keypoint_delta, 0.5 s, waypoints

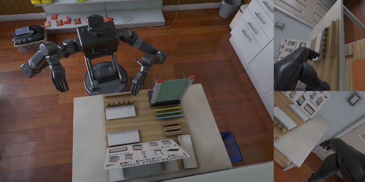R -403 946 572, 0 100 0, 32 0 -95, 96, tips 15 -12 123, 21 106 124, 4 106 125, -13 107 122, -28 104 102. L 56 1093 614, 14 92 -37, 73 16 66, 90, tips 15 5 124, 21 -100 126, 4 -102 125, -12 -103 122, -28 -100 105. Base. Camera 1981, 4 88 48, 100 -4 0

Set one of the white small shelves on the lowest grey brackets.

R500501499500499501500500501 L494454485432507526499529586t500473500i500520499m500524500r500522500l500523504 B500500500
